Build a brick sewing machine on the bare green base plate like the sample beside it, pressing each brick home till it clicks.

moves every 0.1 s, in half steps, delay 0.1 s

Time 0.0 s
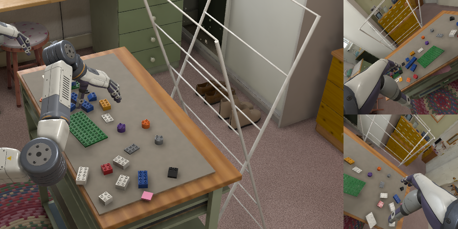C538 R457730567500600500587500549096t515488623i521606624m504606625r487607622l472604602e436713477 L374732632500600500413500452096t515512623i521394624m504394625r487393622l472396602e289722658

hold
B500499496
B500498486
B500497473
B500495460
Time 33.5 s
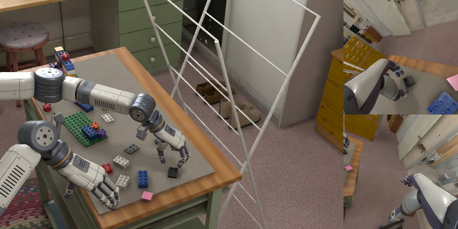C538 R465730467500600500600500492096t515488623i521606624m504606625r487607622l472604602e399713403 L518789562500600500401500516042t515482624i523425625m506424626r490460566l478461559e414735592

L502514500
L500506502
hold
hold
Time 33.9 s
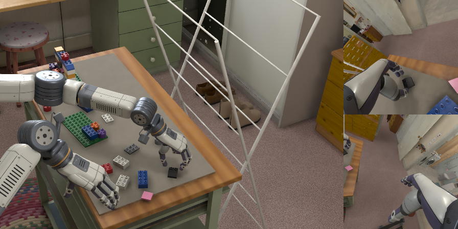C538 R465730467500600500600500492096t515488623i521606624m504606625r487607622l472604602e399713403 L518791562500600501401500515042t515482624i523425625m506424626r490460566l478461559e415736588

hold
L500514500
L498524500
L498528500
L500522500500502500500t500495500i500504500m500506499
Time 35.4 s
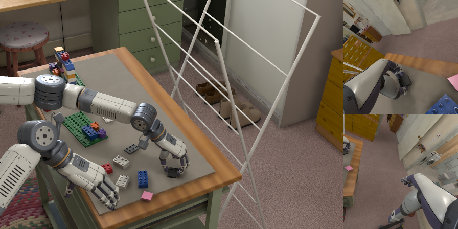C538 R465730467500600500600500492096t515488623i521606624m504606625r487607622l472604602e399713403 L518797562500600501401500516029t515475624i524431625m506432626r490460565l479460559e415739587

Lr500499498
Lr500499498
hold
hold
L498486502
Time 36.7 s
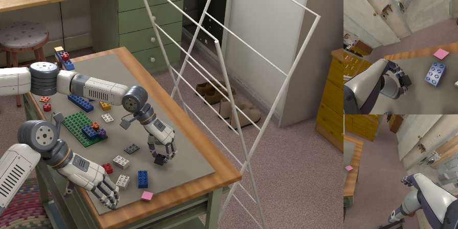C538 R465730467500600500600500492096t515488623i521606624m504606625r487607622l472604602e399713403 L506790572501600500411501545028t516475624i524431626m506432626r490459561l478460556e406738606

L444494547500542500500
L444496547498542500500
L446496548500540502500
L446496548500540502500
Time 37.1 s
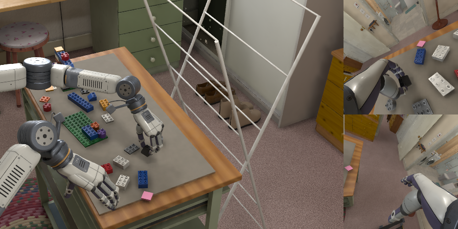C538 R465730467500600500600500492096t515488623i521606624m504606625r487607622l472604602e399713403 L495789581501600500428500569029t515475624i524431626m506432626r490459561l478460555e399739616

L446494548500542500500
L446494548500542500500
L446494548500542502500
L446494548500542502500e484490518
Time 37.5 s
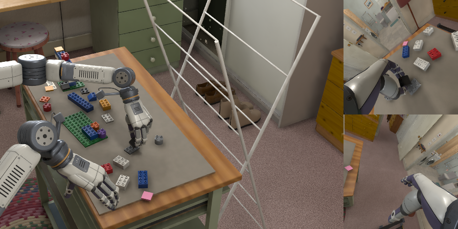C538 R465730467500600500600500492096t515488623i521606624m504606625r487607622l472604602e399713403 L484788591501600500450500587029t515475624i524431626m506432626r490459561l478460555e393739621

L446496548500542502500e482486518
L446496548500542500500e484490516
L446494548500540500500
L446494548500540502500
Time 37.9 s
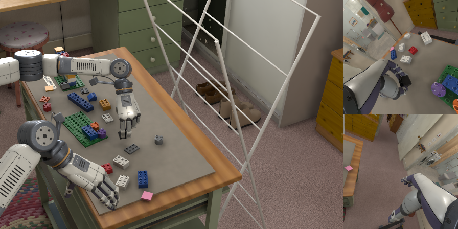C538 R465730467500600500600500492096t515488623i521606624m504606625r487607622l472604602e399713403 L473787600501600500477500597029t515475624i524431626m506432626r490459561l478460555e390737625

L446494548500540502500
L446496548502542502500
L444496547502542500500
L444494547500542500500
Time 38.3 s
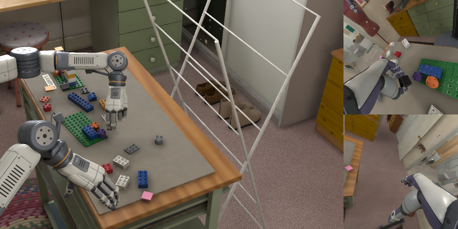C538 R465730467500600500600500492096t515488623i521606624m504606625r487607622l472604602e399713403 L462786610500600500505500600029t515475624i524431626m506432626r490459561l478460555e387736628

L444494547500542502500
L446494548500540502500
L446496546500540500500
L446496546500540500500
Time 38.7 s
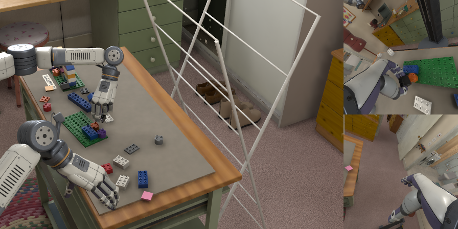C538 R465730467500600500600500492096t515488623i521606624m504606625r487607622l472604602e399713403 L449784620501600499536500593029t515475624i524431626m506432626r490459561l478460555e382735632

L446494546502542502500
L446494548502542502500
L446496546500540500500e477480519
L448500546500540500500e471466521
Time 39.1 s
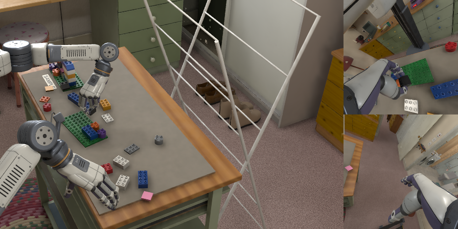C538 R465730467500600500600500492096t515488623i521606624m504606625r487607622l472604602e399713403 L438784630500600500562500579029t515475624i524431626m506432626r490459561l478460555e377733635

L450506542500538500500e473466519
L462528531500528502500e485484510
L477546519500516502500
L491546511502508500500
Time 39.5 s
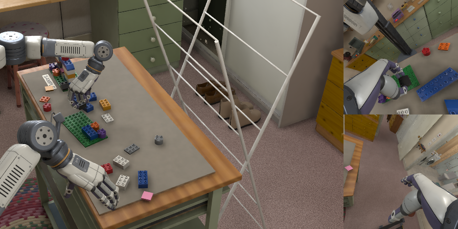C538 R465730467500600500600500492096t515488623i521606624m504606625r487607622l472604602e399713403 L429785637500600499577500564029t515475624i524431626m506432626r490459561l478460555e373728637

L498534504
L500516500500500500500
hold
hold
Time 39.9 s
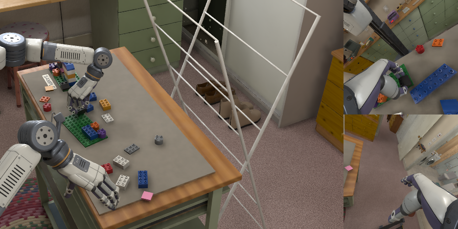C538 R465730467500600500600500492096t515488623i521606624m504606625r487607622l472604602e399713403 L428793638500600500579500561029t515475624i524431626m506432626r490459561l478460555e373730637

hold
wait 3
L500504500500502502500
L502506500499502504500
L502508500499502504500
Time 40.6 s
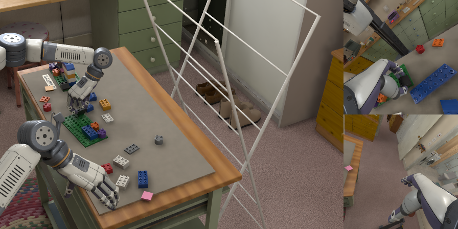C538 R465730467500600500600500492096t515488623i521606624m504606625r487607622l472604602e399713403 L428793638499600500579501561029t515475624i524431626m506432626r490459561l478460555e374730636

L502506500
L500506500
L498506500
Lt501496500i500502499
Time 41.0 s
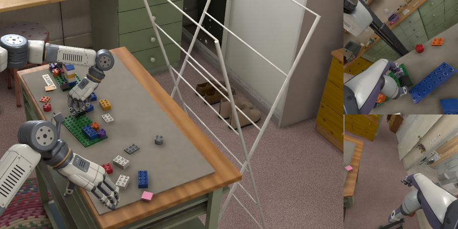C538 R465730467500600500600500492096t515488623i521606624m504606625r487607622l472604602e399713403 L428794638498600499580502560028t515475624i524431626m506432626r490459561l478460555e375731636

L500504500
hold
hold
hold
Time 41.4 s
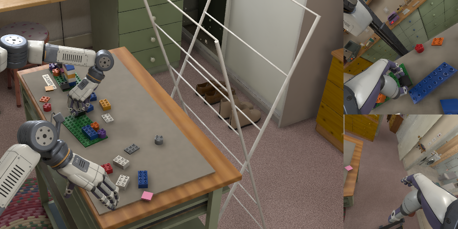C538 R465730467500600500600500492096t515488623i521606624m504606625r487607622l472604602e399713403 L428794638498600499580502560028t515476625i524432625m506433625r490459561l478460555e375731636

L500506500t501485497i499506499m500507498
L500508500t503470490i498513497m499514495r500499499l501500500
L500514500t505457480i497520493m499520490r500499498l501500499
L500520500i498520493r500499497l500499498
L500522500t506457479i498521492m499522490
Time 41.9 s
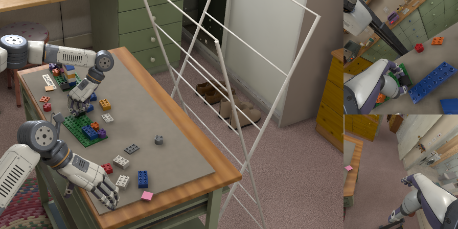C538 R465730467500600500600500492096t515488623i521606624m504606625r487607622l472604602e399713403 L428795638498600499580502560025t515474624i523433625m506434625r490458560l479459554e375731636

L500522500m499521491r500499497l500499498
Ll500500498
hold
hold
hold
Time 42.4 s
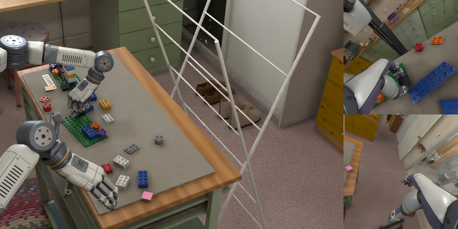C538 R465730467500600500600500492096t515488623i521606624m504606625r487607622l472604602e399713403 L428796638499600500580501560025t515474624i524434624m505434624r490457556l478459551e375732636

hold
L502512500t502476492i499510497m500511496
L502504500t500499500i500501500m500501500
L502500500t500502500i500498500m500498500
L502498500t500504500i500496500m500496500
L500498500t500506500i500494500m500495500r500501502l500500501
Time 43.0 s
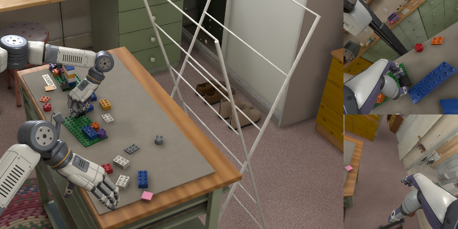C538 R465730467500600500600500492096t515488623i521606624m504606625r487607622l472604602e399713403 L428795638498600499580502560029t515476624i524432625m505432625r490457556l478459551e375732636

L500496500i500493500m501494500r500501504l501503503
L500486500t500502500i500498500m501498500l501502505
L503472494t500499500r500501506l501501503
L509460473r500501505l500500502
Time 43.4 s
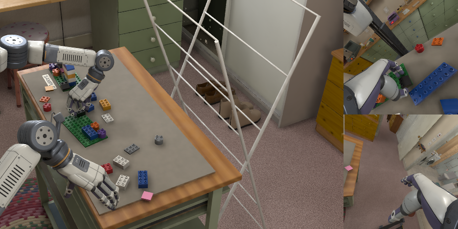C538 R465730467500600500600500492096t515488623i521606624m504606625r487607622l472604602e399713403 L428794638498600499580502560039t515481624i524426625m506427625r490459560l478461555e375731636

L517456446500498500500t500501500i500499500m500498500r500501505l500500502
L527468417500496500500i500498501m500497501r500500502
L533486399500496500500r500500501e524498487
L536498392500496500500l501500502
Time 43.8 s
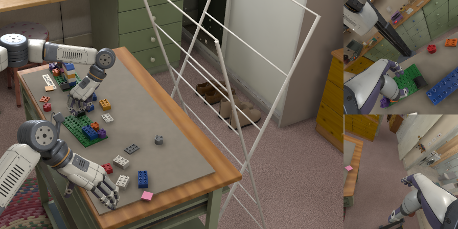C538 R465730467500600500600500492096t515488623i521606624m504606625r487607622l472604602e399713403 L432786626498600500579502562041t515481624i524425625m506425625r490460565l478461557e376730636

L536502392500496500500
L534502391498496500500
L534502393498496498500l500500501
L534502391498496498500
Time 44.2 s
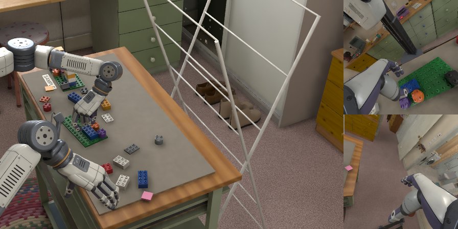C538 R465730467500600500600500492096t515488623i521606624m504606625r487607622l472604602e399713403 L440787602499600500577501564041t515481624i524425626m506425626r490460566l479461559e385732630

L536502390500496500500e545506461
L536500392500496500500
L536500394500496498500
L534500391498496498500
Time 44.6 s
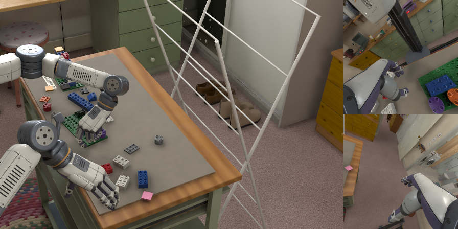C538 R465730467500600500600500492096t515488623i521606624m504606625r487607622l472604602e399713403 L447787582499600500575501566041t515481624i524425626m506425626r490460566l479461559e392733624

L534500393498496500500
L534500393500496500500e550506438
L536502394500496498500e548498436
L536502392500496498500
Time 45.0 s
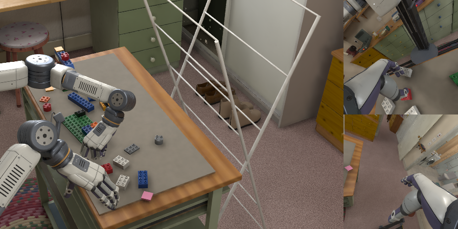C538 R465730467500600500600500492096t515488623i521606624m504606625r487607622l472604602e399713403 L454787561499600500574501568041t515481624i524425626m506425626r490460566l479461559e403735612

L534500393500496498500
L533500397500496500500
L532502403498496498500
L526506419498496498500
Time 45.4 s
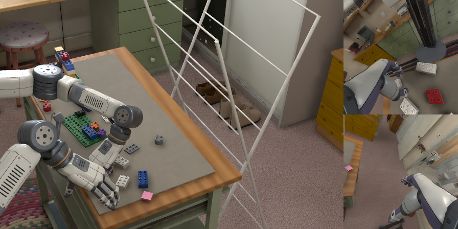C538 R465730467500600500600500492096t515488623i521606624m504606625r487607622l472604602e399713403 L461787540499600500572501570041t515481624i524425626m506425626r490460566l479461559e412736597

L520512440
L510516467
L504518486
L500512498
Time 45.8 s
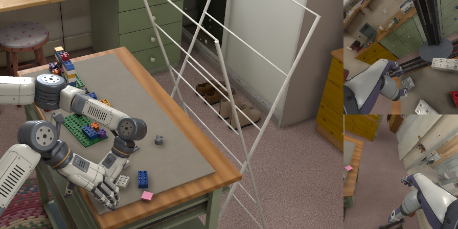C538 R465730467500600500600500492096t515488623i521606624m504606625r487607622l472604602e399713403 L464790529500600500571500571041t515481624i524425626m506425626r490460566l479461559e416738585

hold
hold
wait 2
L500514502
L499524504e500502500
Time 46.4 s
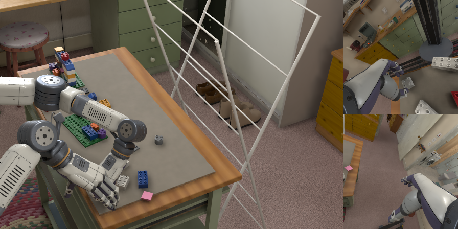C538 R465730467500600500600500492096t515488623i521606624m504606625r487607622l472604602e399713403 L464791529500600500571500571041t515481624i524425626m506425626r490460566l479461559e416738585

L500528502
L502522502t500495500i500506500m500505500
L500516500
L500510500i500506500m500506500
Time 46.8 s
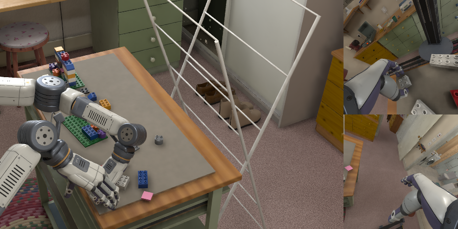C538 R465730467500600500600500492096t515488623i521606624m504606625r487607622l472604602e399713403 L464795529500600500571500571040t515480624i524426626m506426626r490460566l479461559e416739585

Lt500496500i500506500m500506500
Li500506500m500506500
Lt500501500i500502499m500501499
Lt500496499i499502499m500501499r500500499l500500499
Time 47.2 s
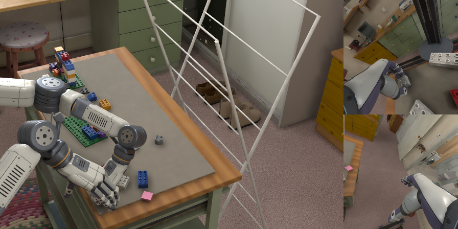C538 R465730467500600500600500492096t515488623i521606624m504606625r487607622l472604602e399713403 L464796529500600500571500571029t515477625i524433626m506433626r490460566l479461559e416740585

Lr500500497l500500498
Lt501494499i500502500m500502500l501500497
Lr500500497
Li500503499r500499498l500499498
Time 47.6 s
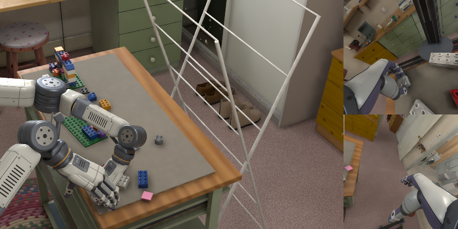C538 R465730467500600500600500492096t515488623i521606624m504606625r487607622l472604602e399713403 L464797529500600500571500571029t515476624i524433626m506432626r490460563l479461557e416740585

Lm500502499
hold
hold
L500486500
